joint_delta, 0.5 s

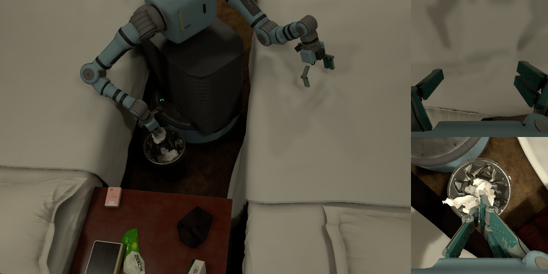R joints -34 58 116 57 -68 109, 189 -353 413, 0 17 -98, 100 1 0, 2. L joints 56 3 82 0 -112 0, 582 243 691, 45 5 -89, -4 100 3, 120. Torso joints 7. Camera 1099 -629 1837, -44 26 -86, 61 79 -8

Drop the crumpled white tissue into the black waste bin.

R500502500501500500567
